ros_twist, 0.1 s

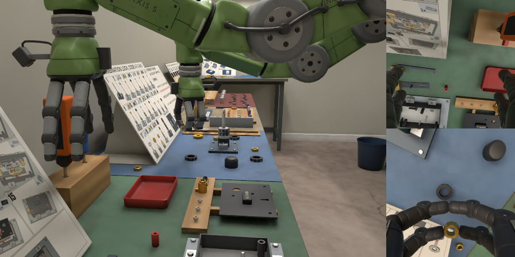R 447 13 90, 1 1 -100, -82 57 0, 0, tips 19 -8 131, 18 4 131, -18 18 130, -18 -16 130. L 344 435 178, 0 0 -100, 54 -84 0, 126, tips 18 74 147, 18 -74 147, -18 -74 147, -18 74 147. Base. Camera -80 744 306, 56 -80 -23, -82 -58 -1

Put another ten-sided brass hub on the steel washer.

right_twist: {linear: {x: -0.013, y: -0.209, z: 0.103}, angular: {x: 0.00, y: 0.00, z: 1.35}}
right_gripper: {position: 0.000}
right_thumb: {thumb_x: 0.000, thumb_y: 0.000, thumb_z: 0.000}
right_index: {index_x: 0.000, index_y: 0.000, index_z: 0.000}
right_middle: {middle_x: 0.000, middle_y: 0.000, middle_z: 0.000}
right_ring: {ring_x: 0.000, ring_y: 0.000, ring_z: 0.000}
left_twist: {linear: {x: 0.000, y: 0.000, z: 0.000}, angular: {x: 0.00, y: 0.00, z: 0.00}}
left_gripper: {position: 0.126}
left_thumb: {thumb_x: 0.000, thumb_y: 0.000, thumb_z: 0.000}
left_index: {index_x: 0.000, index_y: 0.000, index_z: 0.000}
left_middle: {middle_x: 0.000, middle_y: 0.000, middle_z: 0.000}
left_ring: {ring_x: 0.000, ring_y: 0.000, ring_z: 0.000}
cmd_vel: {linear: {x: 0.000, y: 0.000}, angular: {z: 0.00}}
